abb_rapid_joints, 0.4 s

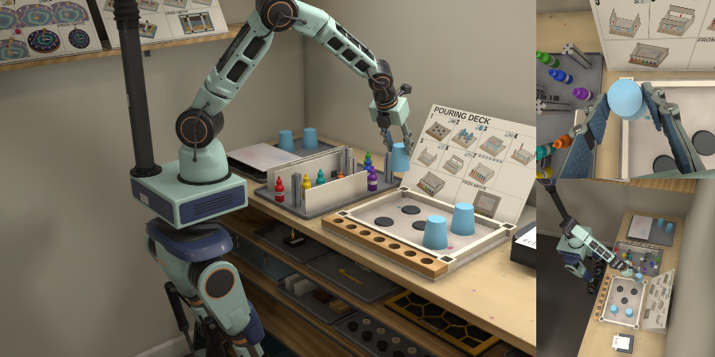R joints 49 31 27 102 15 28 -56, 598 -190 1056, 48 14 -86, 27 -96 0, 48. Torso joints 428. Base. Camera -719 -1345 1647, 54 76 -37, 80 -59 -4
MoveAbsJ [48.6,31.2,26.9,102.4,15.1,27.6,-55.9], vmax, fine, tool0;
g_MoveTo 48.5;
Set_torso [427.7];
Set_base [0.0,0.0,0.0];

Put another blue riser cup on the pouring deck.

MoveAbsJ [56.4,40.5,28.0,100.2,14.5,24.4,-65.6], vmax, fine, tool0;
g_MoveTo 47.5;
Set_base [-0.1,0.0,0.0];
